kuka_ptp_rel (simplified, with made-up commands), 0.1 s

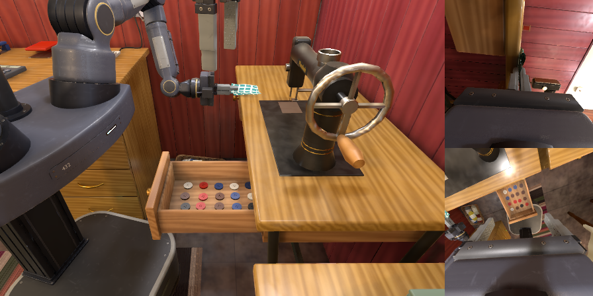R joints -46 40 -11 78 -9 75 39, 443 48 1017, 0 0 -100, 1 -100 0, 110. L joints 92 66 21 115 -67 -75 -117, 367 489 763, 96 27 -4, 4 1 100, 2. Torso joints 470. Camera 559 -362 1130, -22 78 -58, 96 27 0

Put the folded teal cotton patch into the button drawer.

R: PTP_REL {A1 1.07, A2 -1.15, A3 0.67, A4 2.87, A5 -0.87, A6 -1.82, A7 -3.85}
R: GRIP(101.0)
L: PTP_REL {A1 -0.88, A2 -4.33, A3 0.58, A4 4.05, A5 4.30, A6 2.70, A7 -0.84}
L: GRIP(0.5)
